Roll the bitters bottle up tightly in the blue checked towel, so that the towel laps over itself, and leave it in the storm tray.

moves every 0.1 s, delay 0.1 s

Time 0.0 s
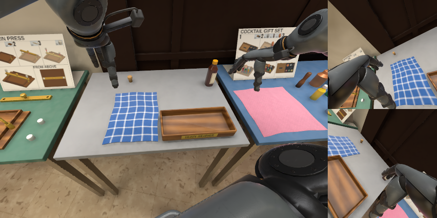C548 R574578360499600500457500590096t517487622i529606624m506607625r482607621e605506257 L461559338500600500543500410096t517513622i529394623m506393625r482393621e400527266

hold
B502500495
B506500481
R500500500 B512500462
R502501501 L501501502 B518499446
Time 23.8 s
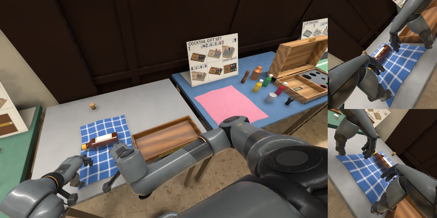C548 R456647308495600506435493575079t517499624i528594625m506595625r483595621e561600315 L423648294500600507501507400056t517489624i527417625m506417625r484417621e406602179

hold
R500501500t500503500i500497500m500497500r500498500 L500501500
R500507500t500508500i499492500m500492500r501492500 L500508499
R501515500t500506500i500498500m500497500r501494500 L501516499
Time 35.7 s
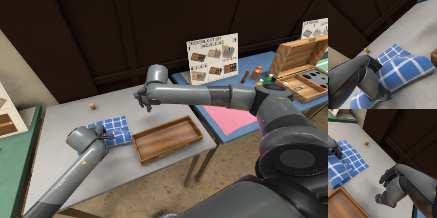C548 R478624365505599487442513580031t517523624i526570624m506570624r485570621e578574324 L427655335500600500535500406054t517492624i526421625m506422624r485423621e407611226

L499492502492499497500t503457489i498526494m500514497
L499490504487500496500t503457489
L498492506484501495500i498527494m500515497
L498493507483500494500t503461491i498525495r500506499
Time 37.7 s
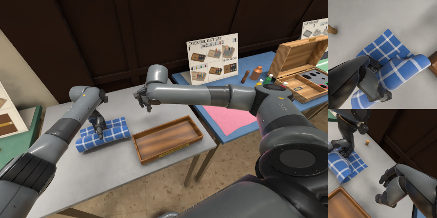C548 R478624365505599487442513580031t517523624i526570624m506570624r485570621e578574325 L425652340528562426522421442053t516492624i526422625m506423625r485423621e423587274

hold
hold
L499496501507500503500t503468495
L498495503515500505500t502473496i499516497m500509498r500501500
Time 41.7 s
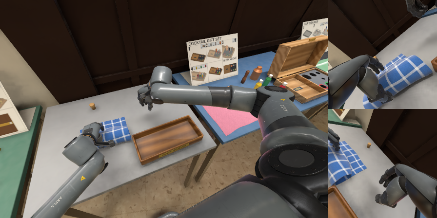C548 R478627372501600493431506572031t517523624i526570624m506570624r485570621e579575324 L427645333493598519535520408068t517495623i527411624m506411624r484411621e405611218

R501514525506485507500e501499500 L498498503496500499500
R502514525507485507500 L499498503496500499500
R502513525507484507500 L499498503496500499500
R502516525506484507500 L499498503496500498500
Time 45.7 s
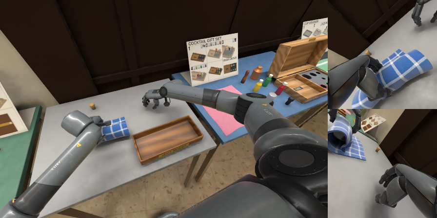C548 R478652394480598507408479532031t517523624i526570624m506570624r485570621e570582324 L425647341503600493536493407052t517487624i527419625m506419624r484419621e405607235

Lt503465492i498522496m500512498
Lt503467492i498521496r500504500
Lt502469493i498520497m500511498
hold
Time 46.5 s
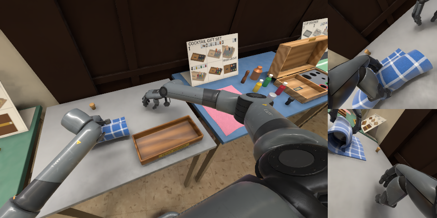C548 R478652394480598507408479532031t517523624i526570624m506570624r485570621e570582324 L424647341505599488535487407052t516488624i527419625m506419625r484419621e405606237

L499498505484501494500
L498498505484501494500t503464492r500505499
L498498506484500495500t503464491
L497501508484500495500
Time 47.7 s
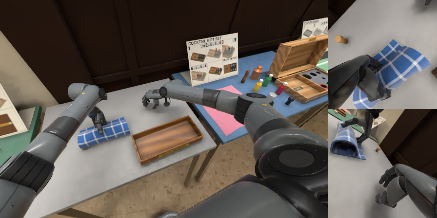C548 R478652394480598507408479532031t517523624i526570624m506570624r485570621e569582324 L422652347525572435525430433053t516488624i527419625m506419625r484419621e421586273

L502504485
R499500500 L501503492
hold
R501500501 L501501500499500500500
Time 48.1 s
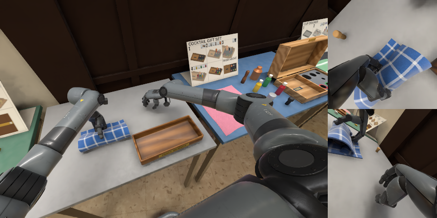C548 R478652394480598507408479532031t517523624i526570624m506570624r485570621e569582324 L424653342525573436525431432052t516488624i527419625m506419625r484420621e417592267

hold
L501501499
hold
Lt503464491
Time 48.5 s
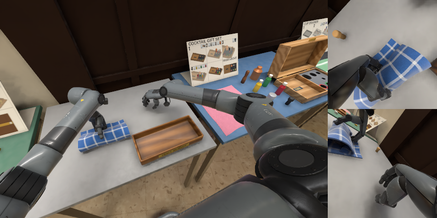C548 R478652394480598507408479532031t517523624i526570624m506570624r485570621e569582324 L424653342524572435525431432052t516488624i527419625m506419625r484420621e417592267

hold
hold
hold
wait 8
Lm500512498
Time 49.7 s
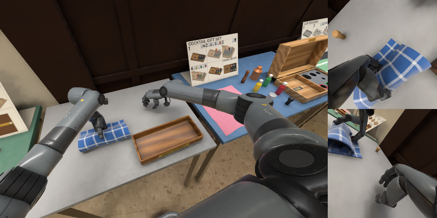C548 R478652394480598507408479532031t517523624i526570624m506570624r485570621e570582324 L424653342524572435525431432052t516488624i527419625m506419625r484420621e417592267

hold
hold
hold
Li498522496
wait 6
Lt504464492
hold
hold
hold
Lt503464492
hold
hold
hold
hold
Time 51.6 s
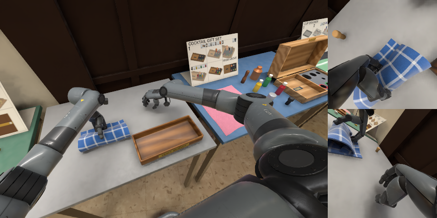C548 R478652394480598507408479532031t517523624i526570624m506570624r485570621e570582324 L424653342524572435525431432053t516488624i527419625m506419625r484420621e417592267

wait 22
L500499501502500501500i498521496
L499499503506500502500t503472495i499516498m500508498r500502500
L497497507512500504500t502489499i500504499m500500499r500497500e487507486
L495495510517500506500t501503500i500495500m500494500r499493500
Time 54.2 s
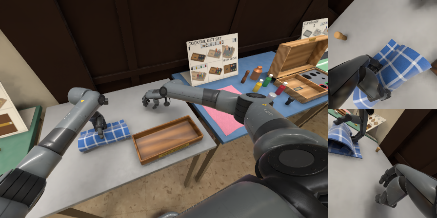C548 R478652394480598507408479532031t517523624i526570624m506570624r485570621e569582324 L424653343523575438526434430053t516489624i527420625m506420625r484420621e416593266

L494493512518500507500t501505500i501494500m500494500
L495491513518499506500t500506500i500495500m500495500r500495500
L495491516518500506500t500504500i500497500m500498500r500498500
L494491517516500506500i500499500
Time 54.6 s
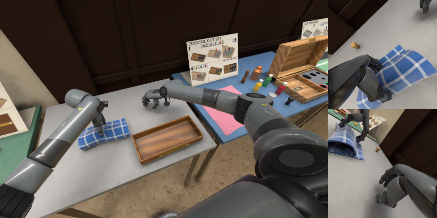C548 R478652394480598507408479532031t517523624i526570624m506570624r485570621e570582324 L422650349515590460532457416064t517494624i527413625m506413625r484413621e411597258

L496494511510500503500i500501500r500501500
Lt501499500
L499501500t501498500
hold
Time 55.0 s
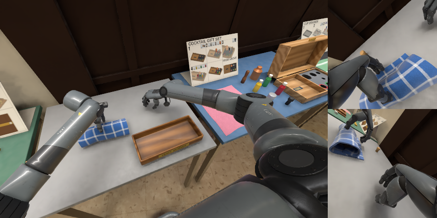C548 R478652394480598507408479532031t517523624i526570624m506570624r485570621e569582324 L420648354510596474534472410067t517496624i527413625m506412625r484413621e409598255

Lt500498500
Lt500498500
L500501501501500501500t500497500
L499501503503500501500
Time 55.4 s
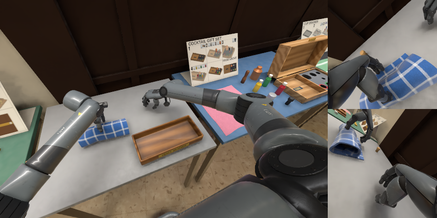C548 R478652394480598507408479532031t517523624i526570624m506570624r485570621e569582324 L419648354510596474534472410066t517495623i527413625m506412625r484413621e409598255

L498499507506500502500
L496496511510500504500t500497500
L494495515514500505500
L493494517516499505500
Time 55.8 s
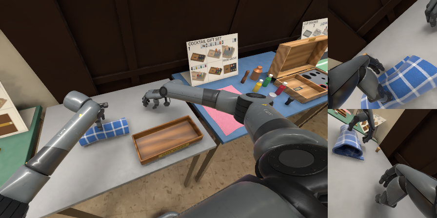C548 R478652394480598507408479532031t517523624i526570624m506570624r485570621e569582324 L418647357506598482534481408065t517494623i527413625m506412625r484413621e409599254

L493493517517499506500
L494493518518500507500
L494495518518500506500
L493497518517500506500
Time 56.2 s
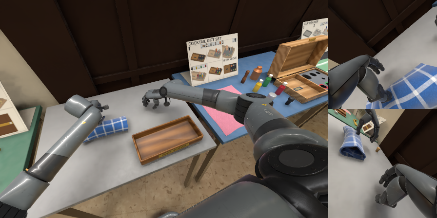C548 R478652394480598507408479532031t517523624i526570624m506570624r485570621e569582324 L415644366497600506535507407063t517493623i527413625m506412625r484413621e408601251

L493499518516500505500t500501501
L495502517514500505500t500501500
L496500513509500503500t500501500
L497493509504500501500e499496504
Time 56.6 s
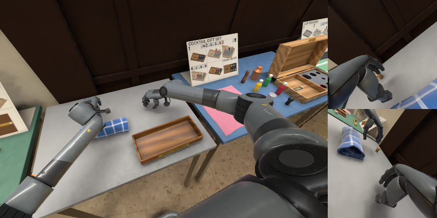C548 R478652394480598507408479532031t517523624i526570624m506570624r485570621e570582324 L412643374489595528534530411064t517493624i527413625m506412625r484413621e411604250

L499484503
L501480494499500500500
R500500499 L504484487495500498500
L506494481490500497500
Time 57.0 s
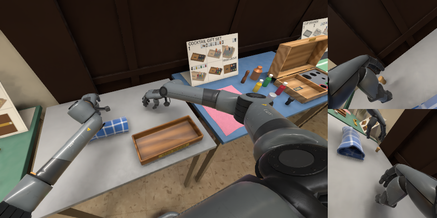C548 R478652394480598507408479532031t517523624i526570624m506570624r485570621e569582324 L412638375488594531533533412064t517493624i527413625m506412625r484413621e410602250

L508502479488500496500
L508505480488500496500
L507505483490500496500
L505503486492501497500
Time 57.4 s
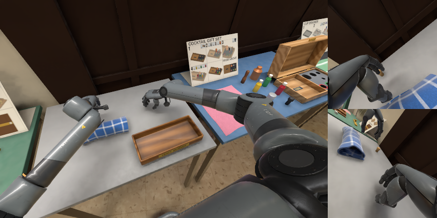C548 R478652394480598507408479532031t517523624i526570624m506570624r485570621e569582324 L415637367494598516535518408064t517493624i527413625m506412625r484413621e407602248

L503502490494501498500
hold
hold
hold
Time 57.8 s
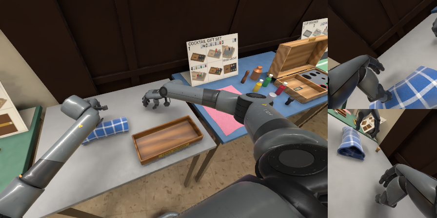C548 R478652394480598507408479532031t517523624i526570624m506570624r485570621e570582324 L416638362497600508535509407064t517493624i527413625m506412625r484413621e406601248

hold
L504501490504499501500t500505500i500495500m500495500r500495500
L507503479507499503500e494511474
L509507473509500504500
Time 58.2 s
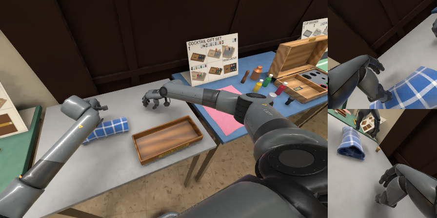C548 R478652394480598507408479532031t517523624i526570624m506570624r485570621e570582324 L417638361496599510535511407066t517494624i527412625m506411625r484412621e406602245

L509512474510500503500
L507522482508500502500
L503529492
L501528499501500501500
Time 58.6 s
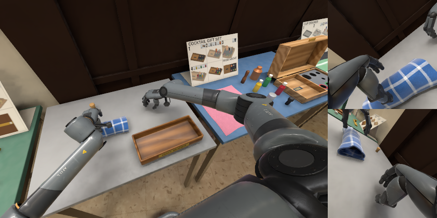C548 R478652394480598507408479532031t517523624i526570624m506570624r485570621e570582325 L420644352491597523534525409073t517498624i528408625m506408625r483408621e406609233

L500521500
L500512499
L500504499
hold
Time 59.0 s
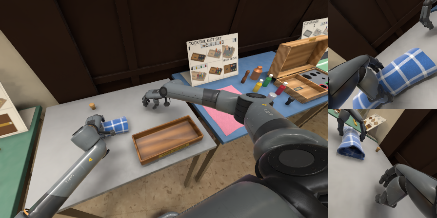C548 R478652394480598507408479532031t517523624i526570624m506570624r485570621e570582324 L421653351490597524534526410073t517498624i528408625m506408625r483408621e409611230

hold
Lt500497500i500502500m500503500r500503500
Lt500491500i499508500m500508500r501509500
Lt500488500i499511500m500512500r501512500
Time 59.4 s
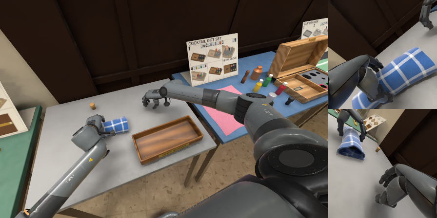C548 R478652394480598507408479532031t517523624i526570624m506570624r485570621e570582324 L421653351490597524534526410073t517497624i528409625m506408625r483409621e409611231

Lt500488500i499511500m500512500r501512500
Lt501494500i500503500m500502500r500504500
L500498501498500499500t502476497i499511499m500505499r500503500
L499497501494500497500t503460491i498520497m500510497r500503500
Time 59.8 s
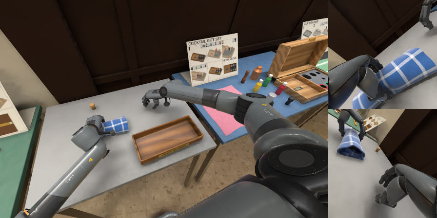C548 R478652394480598507408479532031t517523624i526570624m506570624r485570621e570582324 L421653351490597524534526410057t516491624i527418625m506418625r484419621e409611231

L499496502489500496500t504456488i498523496m500513497
L499495503485500495500t504457487i498524495m500513497r500506499e493486523
L500495503483500494500t504456487i498525495m500514497
L500496502482500494500m500515497
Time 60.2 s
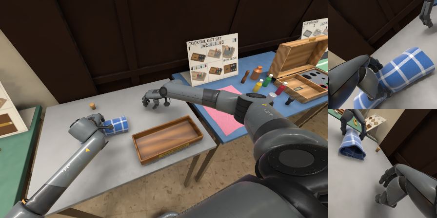C548 R478652394480598507408479532031t517523624i526570624m506570624r485570621e570582324 L420652351496600509535510407052t517487624i527418625m506418625r484419621e407608237

L501496501482500493500t504460488i498524495
L500497501483500493500t503464491i498522496m500514498r500505500
L500498502483501494500t503468493i498519497m500512498r500504500
L499498502483500494500t502471494i499517497m500511498
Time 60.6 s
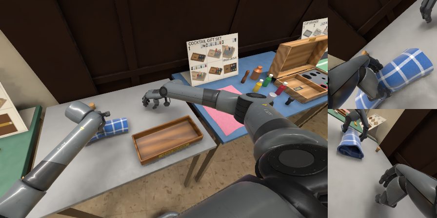C548 R478652394480598507408479532031t517523624i526570624m506570624r485570621e570582324 L421651351507598483535482408052t517487624i527419625m506419625r484419621e407602248

L500498502483500494500t502474495i499516498r500503500
L500500502483500494500t502476496i499515498m500510498
L499500502483500494500
L499500502483500494500t502473495i499517498m500511498
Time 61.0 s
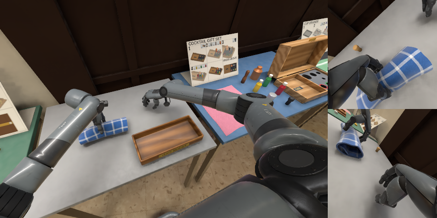C548 R478652394480598507408479532031t517523624i526570624m506570624r485570621e570582324 L421651351516589458532455416052t516488624i527419625m506419625r484419621e412595260

L500501502484500494500t502468493i498519497m500512497r500504499
L504504500484501495500t503464491i498521496m500513497r500505499
L511510495486503495500t503463491i498522496m500514497e533464532
L506507495491501497500t504462490e526463523
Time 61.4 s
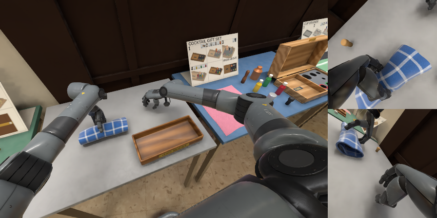C548 R478652394480598507408479532031t517523624i526570624m506570624r485570621e570582324 L421652351524574437526433430052t516487624i527419625m506419625r484419621e423583276

L491500499498497500500e520476516
L489501501t504463491e514490508
R498500500 L493503500t503464492i498520497m500512498e512496503
Lt503465492i498519497
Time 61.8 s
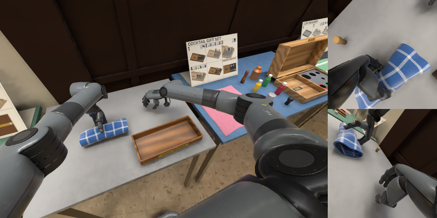C548 R478652394480598507408479532031t517523624i526570624m506570624r485570621e569582324 L421653350526569433524428435052t516488624i527420625m506420625r484420621e432573283

R499499500 Lt503467493i499518497m500511498
L499502499t503469494
Lt503470494i499517498m500510498
Lt502471495i499516498
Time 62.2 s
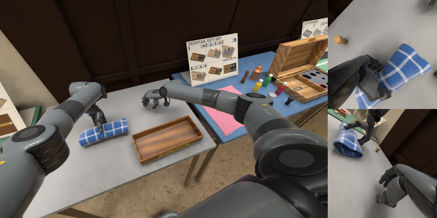C548 R478652394480598507408479532031t517523624i526570624m506570624r485570621e569582324 L421652350526569433524428435052t516489624i527420625m506420625r484421621e434572284

R501500500 L500502500
hold
Lt502469494i499517497
Lt503468494m500510498
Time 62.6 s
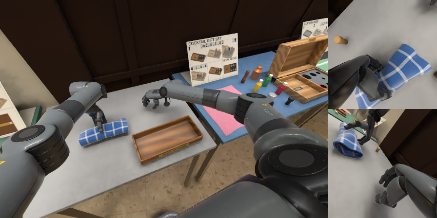C548 R478652394480598507408479532031t517523624i526570624m506570624r485570621e570582324 L421652351526570433524428435053t516489624i527420625m506420625r485421621e434572284

Lt503466493i499518497m500511498
L499502499i499519497r500504500
L498502502501500501500t503469494i499516498m500509498r500503500e484501495
L498501503504500502500t501483498i499507499m500503499r500498500e457499489
L498500503509500503500t501499500i500497500m500495500r499494500
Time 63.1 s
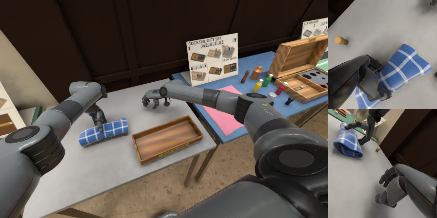C548 R478652394480598507408479532031t517523624i526570624m506570624r485570621e569582324 L420652351525571434525429434052t516489624i527420625m506420625r485421621e431572283

L496499506515500505500t501504500i501493500m500493500r499493500
L494497510518499506500t501504500m500493500r499494500
L495494513519499506500t500502500m500496500
L495492516519500506500m500499500r500499500
